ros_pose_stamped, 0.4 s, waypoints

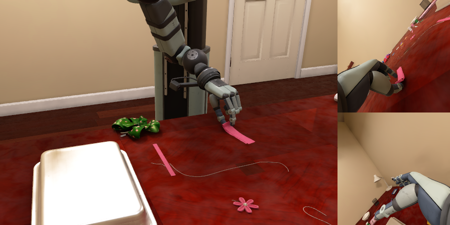R 489 -81 429, 51 86 -6, 86 -51 8, 81, tips 13 -10 103, 18 89 104, 3 90 105, -11 90 102. L 332 318 20, 23 36 -90, -49 -76 -43, 9, tips 12 -24 104, 13 -55 105, 5 -37 62, -8 -34 55. Camera 1124 526 395, -83 -39 -40, -43 90 0
right_pose: {position: {x: 0.4885, y: -0.0809, z: 0.4286}, orientation: {x: -0.619, y: -0.385, z: -0.608, w: 0.313}}
right_gripper: {position: 0.0806}
right_thumb: {thumb_x: 0.0125, thumb_y: -0.0103, thumb_z: 0.1033}
right_index: {index_x: 0.0178, index_y: 0.0890, index_z: 0.1043}
right_middle: {middle_x: 0.0033, middle_y: 0.0896, middle_z: 0.1053}
right_ring: {ring_x: -0.0106, ring_y: 0.0899, ring_z: 0.1022}
left_pose: {position: {x: 0.3321, y: 0.3176, z: 0.0197}, orientation: {x: -0.936, y: 0.274, z: -0.062, w: 0.211}}
left_gripper: {position: 0.0090}
left_thumb: {thumb_x: 0.0123, thumb_y: -0.0241, thumb_z: 0.1041}
left_index: {index_x: 0.0128, index_y: -0.0547, index_z: 0.1050}
left_middle: {middle_x: 0.0052, middle_y: -0.0368, middle_z: 0.0620}
left_ring: {ring_x: -0.0083, ring_y: -0.0340, ring_z: 0.0555}

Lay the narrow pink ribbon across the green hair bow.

right_pose: {position: {x: 0.4888, y: -0.0803, z: 0.4288}, orientation: {x: -0.619, y: -0.386, z: -0.608, w: 0.313}}
left_pose: {position: {x: 0.3382, y: 0.3140, z: 0.0577}, orientation: {x: -0.937, y: 0.274, z: -0.062, w: 0.209}}
left_gripper: {position: 0.0142}
left_thumb: {thumb_x: 0.0123, thumb_y: -0.0204, thumb_z: 0.1041}
left_index: {index_x: 0.0126, index_y: -0.0585, index_z: 0.1050}
left_middle: {middle_x: 0.0051, middle_y: -0.0369, middle_z: 0.0613}
left_ring: {ring_x: -0.0084, ring_y: -0.0340, ring_z: 0.0549}
